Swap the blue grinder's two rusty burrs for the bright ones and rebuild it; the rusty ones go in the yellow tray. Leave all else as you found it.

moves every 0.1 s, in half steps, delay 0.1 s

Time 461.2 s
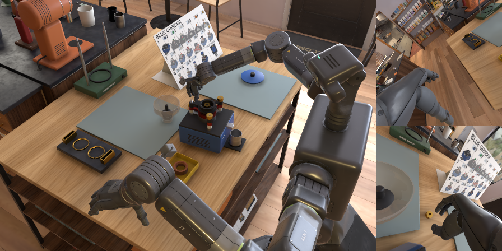C544 R501773586501600500453501588030t515524624i524569625m506569625r490541566l479539560e586696560 L456688371500600500589500454096t515512623i521394624m504394625r487393622l472396602e535672319

R486534523500472504500
R493518513500484502500
hold
hold
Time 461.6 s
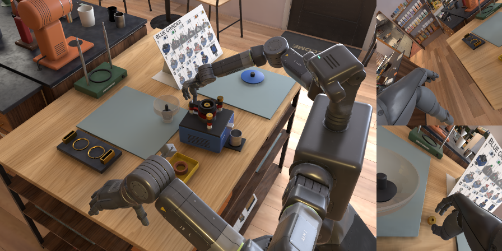C544 R499778589501600500442501581030t515524624i524569625m506569625r490541566l479539560e586699560 L456688371500600500589500454096t515512623i521394624m504394625r487393622l472396602e535672319

R502500500
hold
hold
R502518502t500498500i500502500m500502500
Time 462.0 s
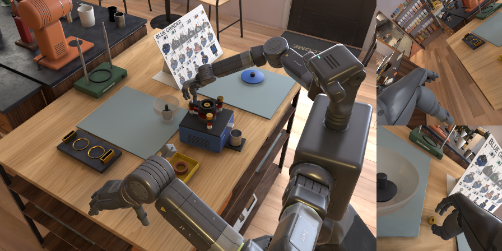C544 R499778589500600500442500581030t515524624i524569625m506569625r490541566l479539560e586699560 L456688371500600500589500454096t515512623i521394624m504394625r487393622l472396602e535672319

R504536502
R504542500i500502500e488518495
R502530500
R500518500
